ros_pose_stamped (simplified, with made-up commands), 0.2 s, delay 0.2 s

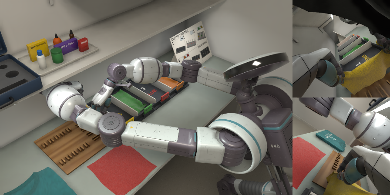R 739 357 148, -1 15 -99, -3 99 15, 0, tips 21 49 153, 30 66 155, 6 62 153. L 931 358 148, 6 -24 -97, -4 97 -24, 0, tips 15 -45 154, 26 -59 153, 6 -61 154. Base. Camera -143 965 1131, 53 -57 -63, -72 -69 2
right_pose: {position: {x: 0.7395, y: 0.3567, z: 0.1480}, orientation: {x: 0.017, y: -0.997, z: -0.077, w: 0.001}}
right_gripper: {position: 0.0000}
right_thumb: {thumb_x: 0.0214, thumb_y: 0.0494, thumb_z: 0.1527}
right_index: {index_x: 0.0296, index_y: 0.0658, index_z: 0.1546}
right_middle: {middle_x: 0.0064, middle_y: 0.0622, middle_z: 0.1532}
left_pose: {position: {x: 0.9306, y: 0.3579, z: 0.1484}, orientation: {x: -0.022, y: 0.992, z: -0.120, w: 0.025}}
left_gripper: {position: 0.0000}
left_thumb: {thumb_x: 0.0145, thumb_y: -0.0454, thumb_z: 0.1539}
left_index: {index_x: 0.0263, index_y: -0.0585, index_z: 0.1533}
left_middle: {middle_x: 0.0062, middle_y: -0.0608, middle_z: 0.1541}
base: {forward: 0.0000, left: 0.0000, turn_left: 0.000}

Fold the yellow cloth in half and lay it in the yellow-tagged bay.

right_pose: {position: {x: 0.7429, y: 0.3569, z: 0.1480}, orientation: {x: 0.017, y: -0.997, z: -0.077, w: 0.002}}
right_gripper: {position: 0.0001}
right_thumb: {thumb_x: 0.0247, thumb_y: 0.0737, thumb_z: 0.1427}
right_index: {index_x: 0.0288, index_y: 0.0486, index_z: 0.1473}
right_middle: {middle_x: 0.0068, middle_y: 0.0568, middle_z: 0.1504}
left_pose: {position: {x: 0.9278, y: 0.3573, z: 0.1482}, orientation: {x: -0.022, y: 0.994, z: -0.105, w: 0.025}}
left_thumb: {thumb_x: 0.0243, thumb_y: -0.0775, thumb_z: 0.1418}
left_index: {index_x: 0.0289, index_y: -0.0437, index_z: 0.1468}
left_middle: {middle_x: 0.0062, middle_y: -0.0526, middle_z: 0.1501}
base: {forward: -0.0001, left: 0.0000, turn_left: 0.000}
